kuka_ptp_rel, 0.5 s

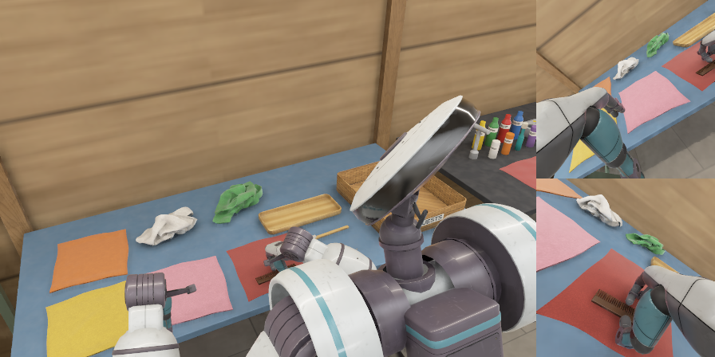R joints 45 14 -42 111 0 -91 44, 649 26 807, 0 0 -100, 100 0 0, 13, tips 24 34 134, 26 80 136, 9 55 81. L joints 13 40 24 136 44 -92 14, 501 426 957, 0 0 -100, -100 0 0, 119, tips 21 14 152, 30 -130 154, 6 -130 154. Torso joints 480. Base. Camera -342 420 1898, 78 -30 -55, -38 -92 -4

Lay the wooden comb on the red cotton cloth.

R: PTP_REL {A1 -0.17, A2 0.01, A3 -0.06, A4 -0.24, A5 -0.13, A6 0.37, A7 0.05}
R: GRIP(0.0)
